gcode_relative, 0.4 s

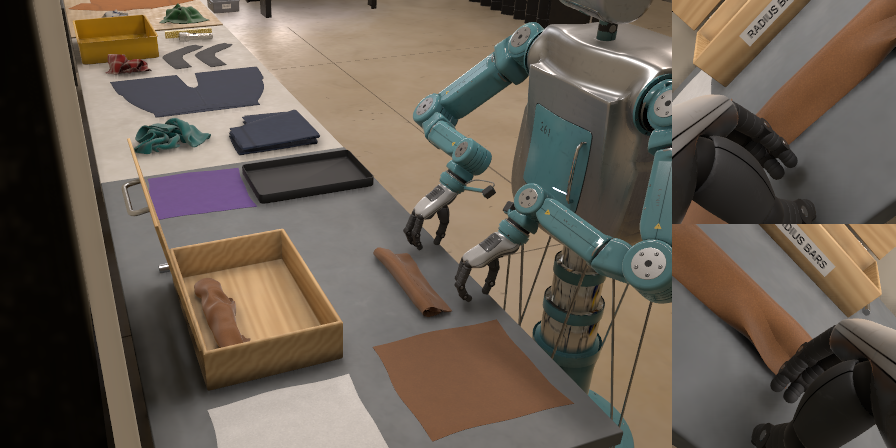R 371 -101 880, 1 0 -100, 100 1 1, 32, tips 15 23 124, 21 70 126, 4 70 125. L 366 116 879, 2 0 -100, -100 -1 -2, 32, tips 15 -24 124, 21 -70 125, 4 -70 125. Base. Camera 1075 1196 1736, -30 -82 -48, -94 34 0

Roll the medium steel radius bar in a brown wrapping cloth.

T1 G91 G1 X3.5 Y-0.8 Z12.0 A0.4 B1.5 C0.0 S36.6
T1 M100 (thumb) -0.2 -3.3 0.0
T1 M100 (index) 0.0 2.2 0.0
T1 M100 (middle) 0.0 2.2 0.0
T2 G91 G1 X3.3 Y-0.8 Z11.0 A-0.1 B2.0 C0.0 S36.7
T2 M100 (thumb) -0.2 2.7 0.0
T2 M100 (index) 0.0 -1.9 0.0
T2 M100 (middle) 0.0 -3.6 0.0
